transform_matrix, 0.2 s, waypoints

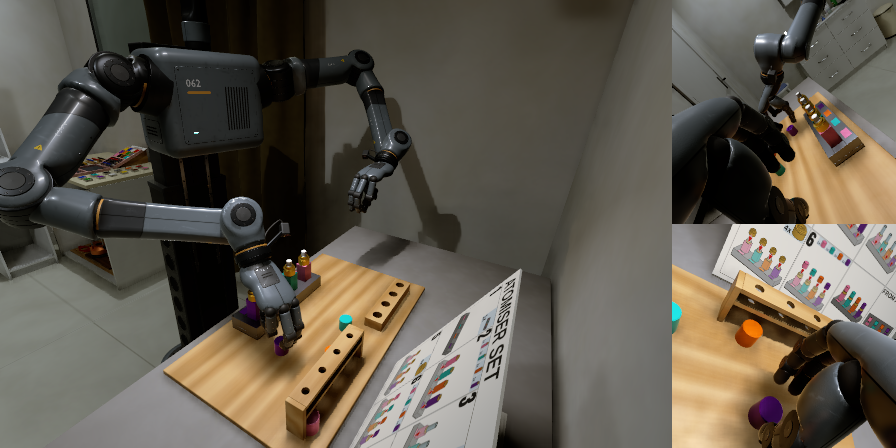R 545 -173 59, 0 0 -100, 98 -19 0, 38, tips 17 20 123, 26 74 125, 6 74 125, -13 40 67. L 446 195 182, 5 -33 -94, -12 93 -34, 36, tips 17 -20 123, 26 -73 125, 6 -72 124, -13 -40 67. Camera 925 -482 493, -58 70 -40, 76 65 4
right matrix: 0.194 0.981 0.005 0.545 0.981 -0.194 0.003 -0.173 0.004 0.004 -1.000 0.059; gripper: 0.038; thumb: 0.017 0.020 0.123; index: 0.026 0.074 0.125; middle: 0.006 0.074 0.125; ring: -0.013 0.040 0.067
left matrix: -0.992 -0.118 0.049 0.446 -0.127 0.934 -0.334 0.195 -0.006 -0.337 -0.941 0.182; gripper: 0.036; thumb: 0.017 -0.020 0.123; index: 0.026 -0.073 0.125; middle: 0.006 -0.072 0.124; ring: -0.013 -0.040 0.067

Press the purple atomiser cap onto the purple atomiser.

right matrix: 0.194 0.981 0.004 0.546 0.981 -0.194 0.003 -0.175 0.004 0.004 -1.000 0.041; thumb: 0.017 0.020 0.124
left matrix: -0.992 -0.118 0.048 0.446 -0.127 0.934 -0.334 0.195 -0.006 -0.337 -0.941 0.182; gripper: 0.035
